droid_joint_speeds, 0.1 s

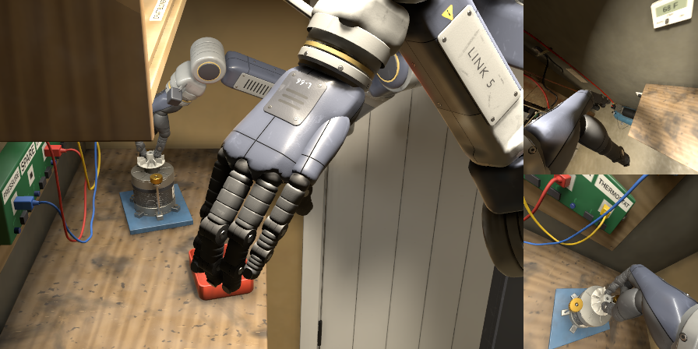R joints 87 52 -60 94 30 -80 28, 441 -557 1005, 5 -4 -100, 73 -68 6, 4, tips 15 33 125, 19 59 127, 7 45 63, -10 43 56, -21 42 51. L joints 23 104 -28 51 33 -109 27, 625 281 1353, 4 -9 -100, -93 -36 -1, 96, tips 15 12 123, 21 -106 124, 4 -106 125, -13 -107 122, -28 -104 102. Torso joints 634. Base. Camera 850 722 1678, -40 -78 -48, -89 46 0

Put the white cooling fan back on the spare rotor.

[0.02, -0.07, -0.03, -0.03, -0.04, 0.07, -0.03, 1.00, 0.002, 0.029, -0.021, 0.009, -0.025, -0.023, 0.000, 0.000, 0.000, 0.000, 0.000, 0.000, 0.000, 0.000, 0.000, -0.02, 0.01, -0.01, -0.03, -0.01, 0.01, 0.00, 0.00, 0.000, 0.000, 0.000, 0.000, 0.000, 0.000, 0.000, 0.000, 0.000, 0.000, 0.000, 0.000, 0.000, 0.000, 0.000, -0.001, 0.000, 0.000, 0.00]
